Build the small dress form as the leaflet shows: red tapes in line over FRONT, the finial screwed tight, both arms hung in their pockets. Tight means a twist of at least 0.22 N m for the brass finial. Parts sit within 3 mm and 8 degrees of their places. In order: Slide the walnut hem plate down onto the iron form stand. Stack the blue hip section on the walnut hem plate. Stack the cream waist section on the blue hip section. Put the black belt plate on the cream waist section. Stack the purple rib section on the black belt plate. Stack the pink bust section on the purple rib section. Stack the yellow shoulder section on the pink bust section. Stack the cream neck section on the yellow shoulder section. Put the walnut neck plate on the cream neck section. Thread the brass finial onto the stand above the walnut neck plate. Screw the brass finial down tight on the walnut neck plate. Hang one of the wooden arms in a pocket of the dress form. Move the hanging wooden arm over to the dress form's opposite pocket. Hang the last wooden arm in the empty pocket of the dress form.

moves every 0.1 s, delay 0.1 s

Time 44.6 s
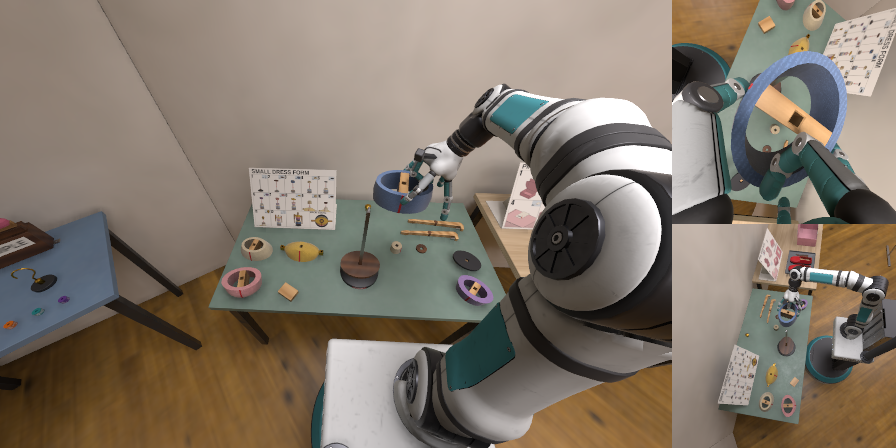C549 R550601372457590512547511588155t500428646i480507593m537556653r431595629l388464629e550529268

R455508502499490499500
R468509501500492499500
R481507501500495500500
R492504500500497500500
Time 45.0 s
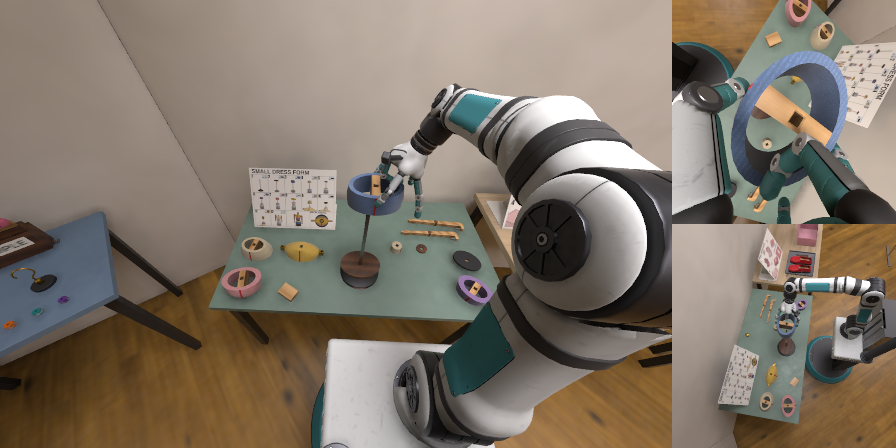C549 R533604373458591505535511593155t500428646i480507593m537556653r431595629l388464629e549529270

R497501499
hold
hold
hold
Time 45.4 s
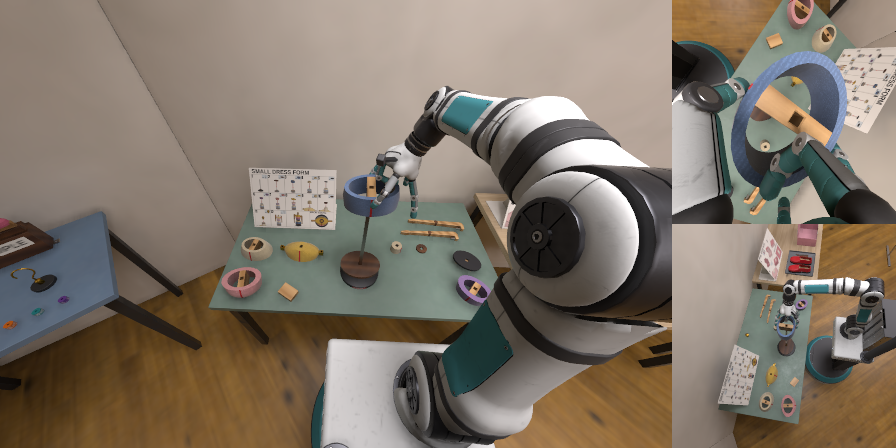C549 R531605373458591504533511594155t500428646i480507593m537556653r431595629l388464629e548530271

hold
hold
hold
hold
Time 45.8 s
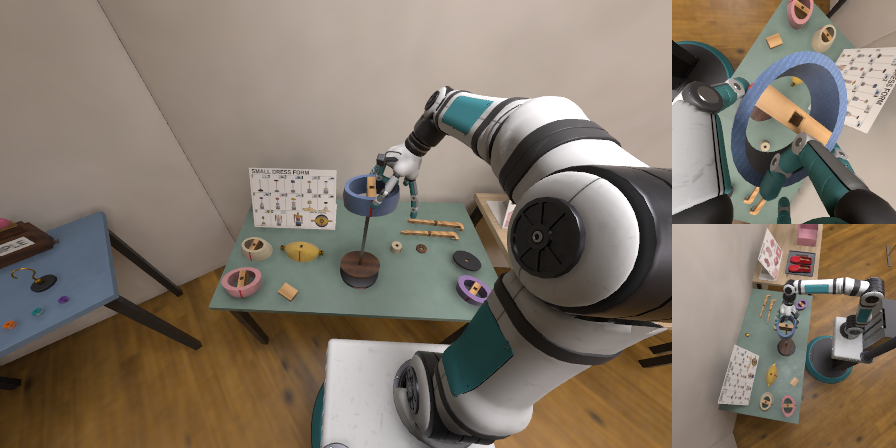C549 R531605373458591504533511594155t500428646i480507593m537556653r431595629l388464629e548530271

R502498498
hold
hold
R502499499
hold
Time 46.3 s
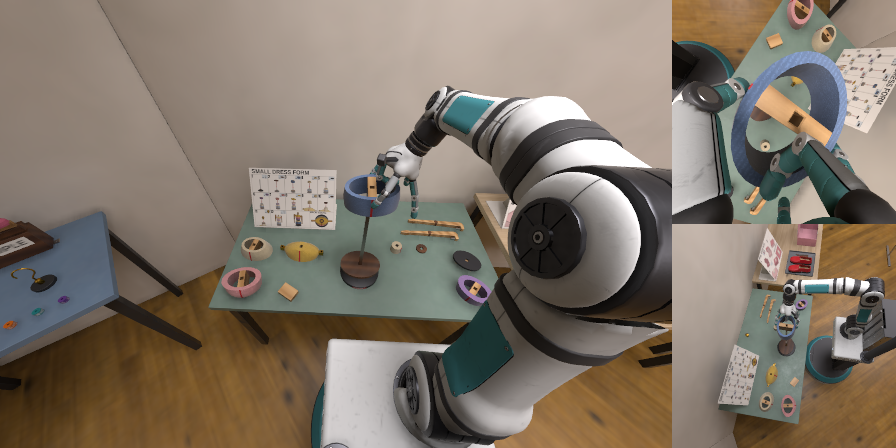C549 R531604373458591504533511594155t500428646i480507593m537556653r431595629l388464629e548530271

hold
R501503499502499502500
R501507500503498503500
R502509499503498503500
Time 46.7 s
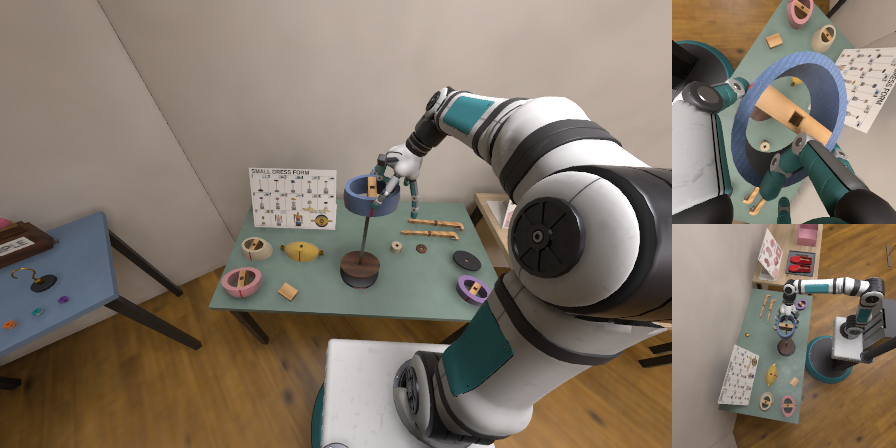C549 R531605373457590505533510594155t500428646i480507593m537556653r431595629l388464629e548530271

R502510499503499503500
R501511499
R501511499
R501511499
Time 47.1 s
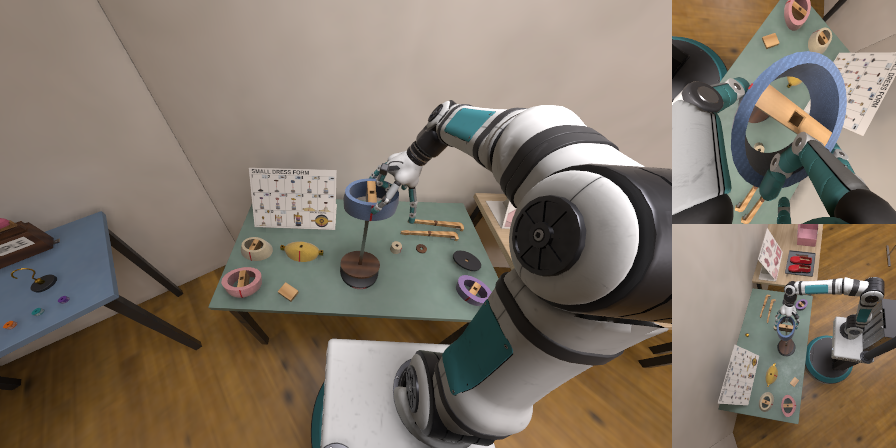C549 R531610374454589507530508595155t500428646i480507593m537556653r431595629l388464629e549530271

R501511499
R501511498
R501511498
R501515499500500501500t500502501
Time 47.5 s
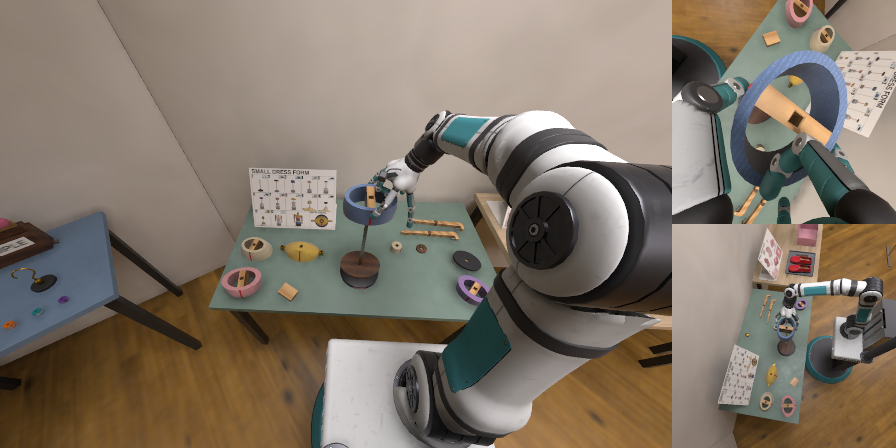C549 R531615374454589507530508595155t500427646i480507593m537556653r431595629l388464629e549530273

R501519499500500502500t500503502
R501523499500500503500t500505502
R501526499500500503500t500508502
R501529498t500510501
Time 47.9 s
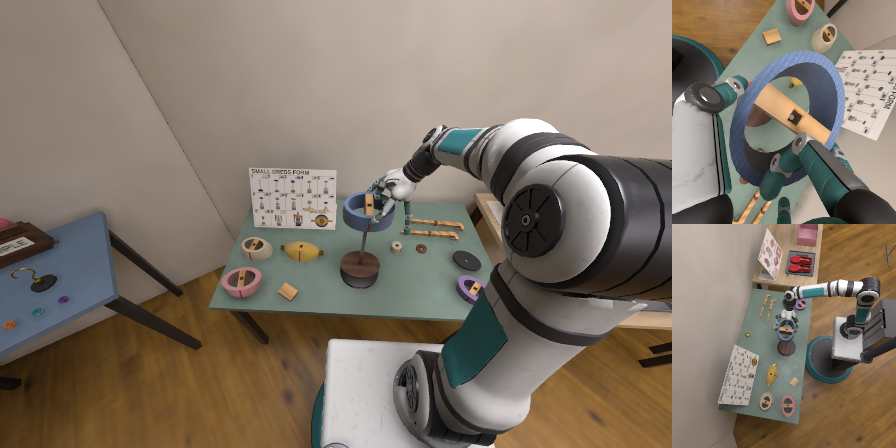C549 R531624374452587507530509595156t500426647i480507593m536555654r431595629l388464629e550531276

R501533498t500512500
R501540499
R501545499
R502547500
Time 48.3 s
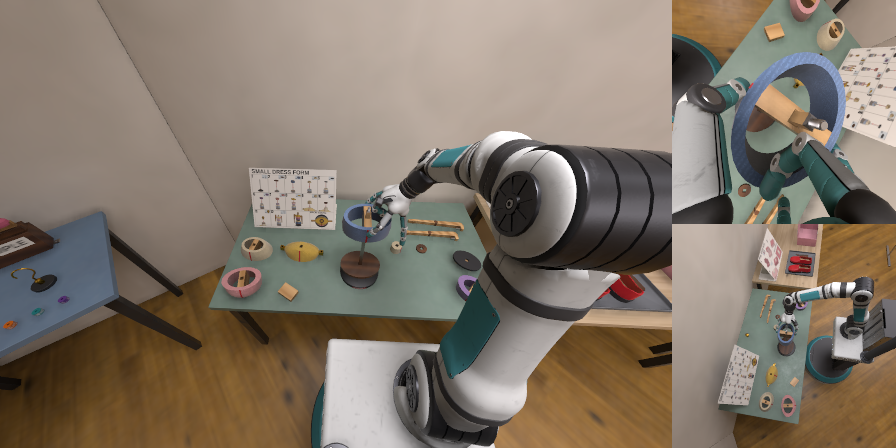C549 R531639374451587506530510595155t500428647i480507593m537557653r431595629l388464629e551533283

R501547499501500501500
R501547499
R501547499
R501547499
